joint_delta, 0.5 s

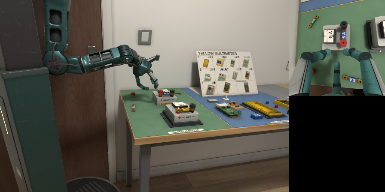R joints 36 -16 120 47 -53 108, 418 -145 104, 49 -22 -84, -85 -34 -41, 38, tips 0 -27 152, 24 14 152, -24 14 153. Torso joints 746. Base. Camera -276 -637 352, 74 58 -34, 62 -78 3

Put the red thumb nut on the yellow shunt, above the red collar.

R309597443437298550499t500500500i500500500m500500500 B500500500
